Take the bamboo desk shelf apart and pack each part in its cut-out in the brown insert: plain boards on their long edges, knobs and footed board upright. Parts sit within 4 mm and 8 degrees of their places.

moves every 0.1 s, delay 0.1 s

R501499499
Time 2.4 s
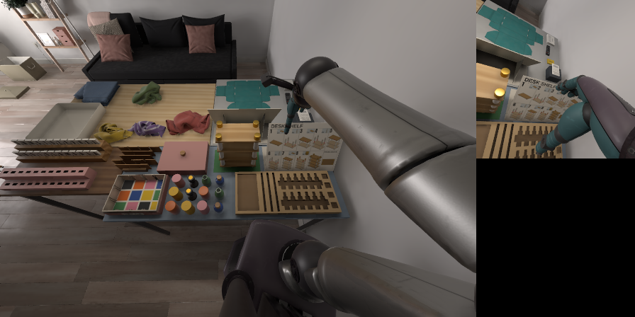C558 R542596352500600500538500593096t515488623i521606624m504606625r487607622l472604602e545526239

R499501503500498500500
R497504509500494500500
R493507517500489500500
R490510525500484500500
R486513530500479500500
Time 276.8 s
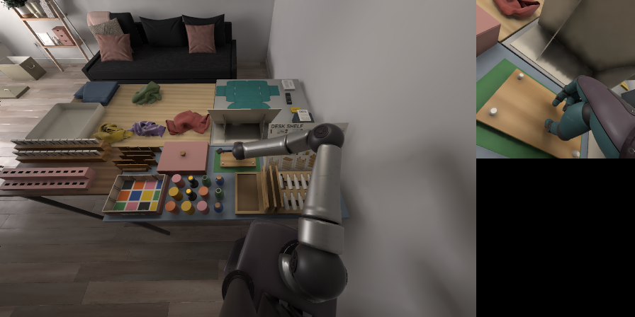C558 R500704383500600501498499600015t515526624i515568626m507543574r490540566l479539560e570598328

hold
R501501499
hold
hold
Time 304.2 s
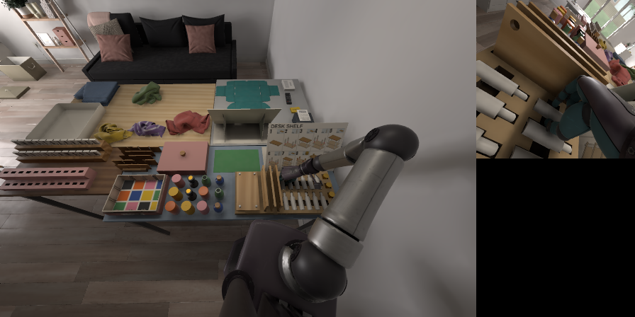C558 R564708341486599500401486498015t516526624i515566625m507545563r490543556l478541551e596581310

Ri499512502
hold
hold
Rt500489501
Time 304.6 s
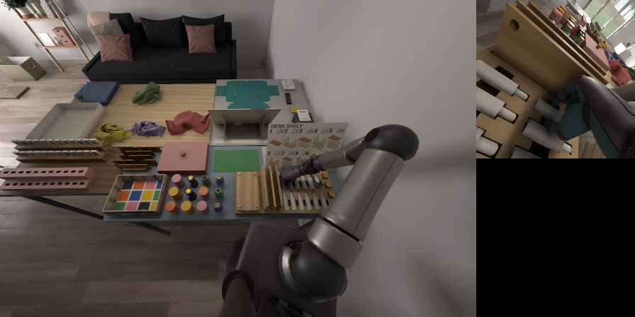C558 R564708341486599500401486498015t516526624i515566625m507545563r490543556l478541551e596581310

Ri498513501
hold
hold
hold
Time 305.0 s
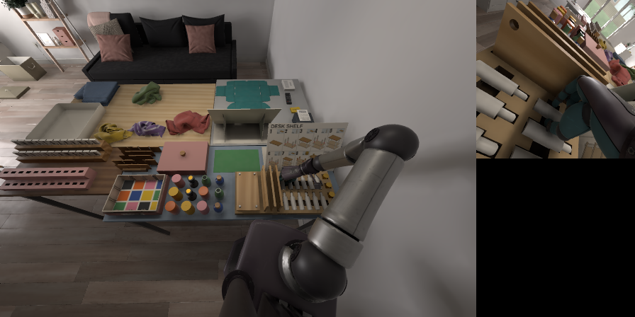C558 R564708341486599500401486498015t516526624i515566625m507545563r490543556l478541551e596581310

Rt499488502i498514502
hold
Rt499488501
hold
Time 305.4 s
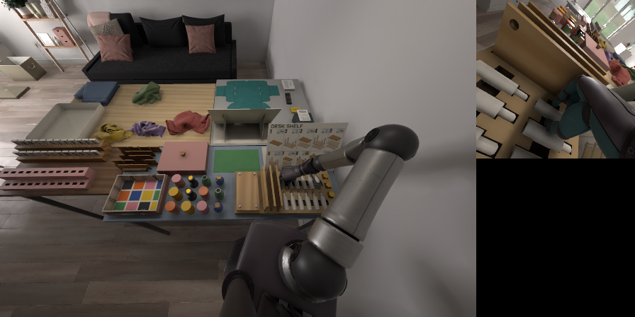C558 R564708341486599500401486498015t515526625i515566625m507545563r490543556l478541551e596580310

Ri499514501
Rt500487501i499515501
hold
Ri498515501
Rt499486501
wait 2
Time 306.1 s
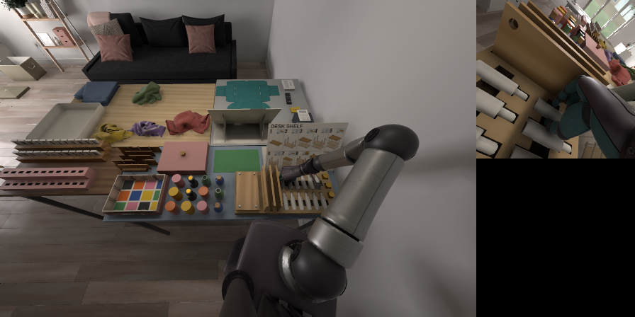C558 R564708341486599500401486498015t516526624i515566625m507545563r490543556l478541551e596580310

hold
Rt499485500
Ri498516501
hold
Rt499485501
hold
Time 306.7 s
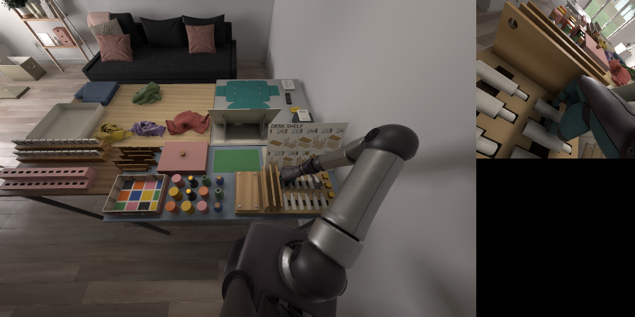C558 R564708341486599500401486498015t516525624i515566625m507545563r490543556l478541551e596580310

Rt499485501
Ri498517501
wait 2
Rt499484502i498517502
hold
Ri498518502
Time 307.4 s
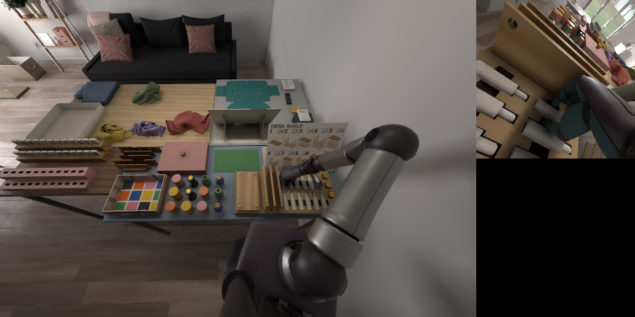C558 R564708341486599500401486498016t516525624i515566625m507545563r490543556l478541551e596580310

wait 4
Ri498518501
Rt499484500
hold
hold
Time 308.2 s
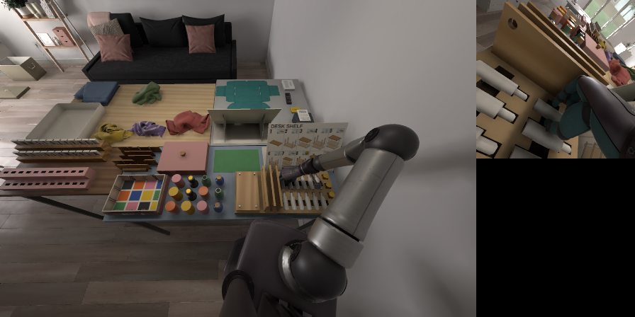C558 R564708341486599500401486498016t516525624i515567625m507545563r490543556l478541551e595580310

hold
hold
Ri498519501
hold
hold
hold
hold
hold
Rt499484501
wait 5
Ri498520501
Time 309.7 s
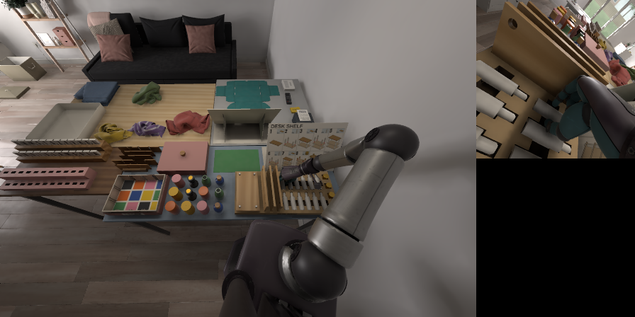C558 R564708341486599500401486498016t516525624i515567625m507545563r490543556l478541551e595580310

hold
hold
hold
Ri497520501
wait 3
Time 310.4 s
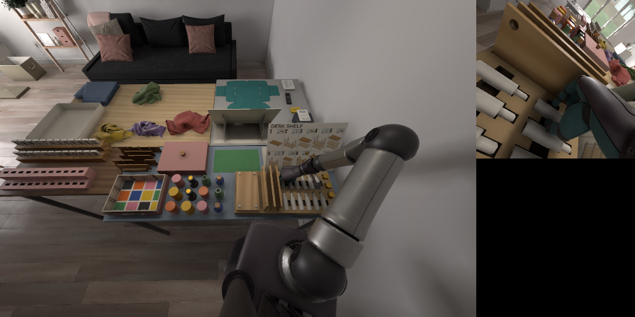C558 R564708341487599500401487498016t515525624i515567625m507545563r490543556l478541551e595580310

Rt499484502
Ri498520501
hold
hold
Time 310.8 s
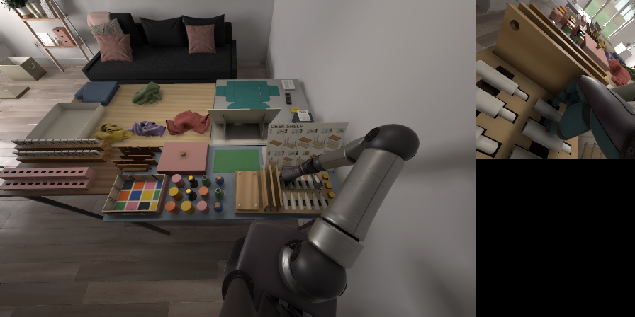C558 R564708341487599500401487498016t515525625i515567625m507545563r490543556l478541551e595580310

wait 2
Rt499484500
hold
Rt499483500
hold
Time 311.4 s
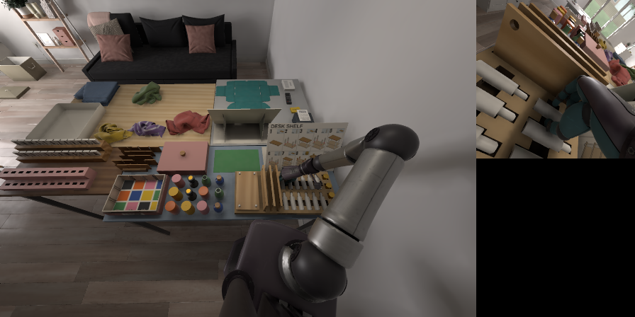C558 R564708341487599500401487498016t516526624i515568625m507545563r490543556l478541551e595580310

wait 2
Ri498519501
hold
R500500499
R501497499
R502492499
R503488499
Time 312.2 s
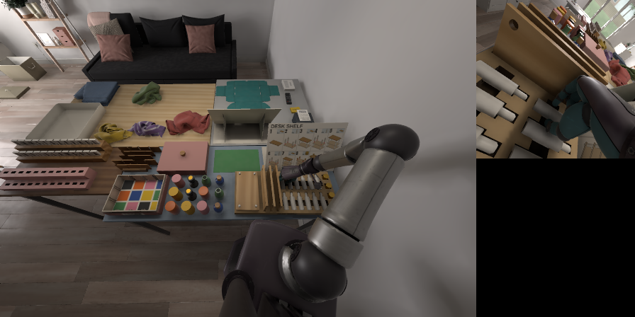C558 R564708341487599500401487498017t515525624i515569625m507545563r490543556l478541551e595580310

R505481499t500486501i500503500
R507473499t500487501i501499500
R510463499i501495500
R512455499t500494500i501490499e489467483
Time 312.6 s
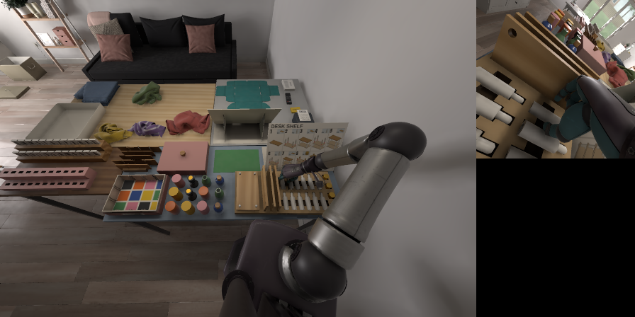C558 R565703341486599500401486498030t515517625i514581627m507545563r490543556l478541551e595576308

R512447499t500506500i501490499m500499502r500499502l500499502e486463480
R512443498t500513500m500499506r500499504l500499503e485462478
R511444498t500513499m500498507
R511451498m500499507r500499506l501499505
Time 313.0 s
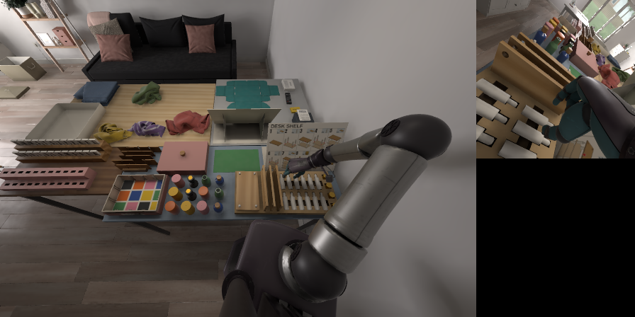C558 R568687341486599500401486498025t515517625i515570626m507544565r490542558l478540553e591564301

R508462499m500500505
R506474499r500499505l501499504
R503485499m500500502r500500502l500500502
Rm500501502r500500502l500500502
